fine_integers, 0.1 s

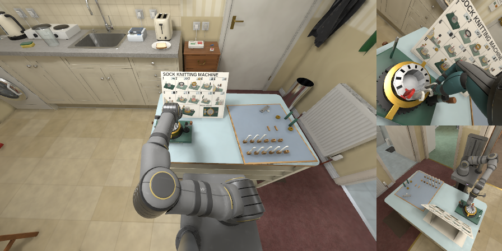R 458 233 123, -5 -1 -100, 99 -14 -5, 0, tips 13 32 105, 14 44 106, 5 38 52. Base. Camera 12 161 698, 59 1 -81, 2 -100 0
45820,23259,12292,-23551,-20444,743,0,1278,3153,10494,1400,4353,10560,538,3766,5242,0,0,0

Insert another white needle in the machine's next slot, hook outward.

45815,23263,12249,-23550,-20442,748,0,1278,3053,10494,1300,4552,10660,538,3768,5233,5,15,-1
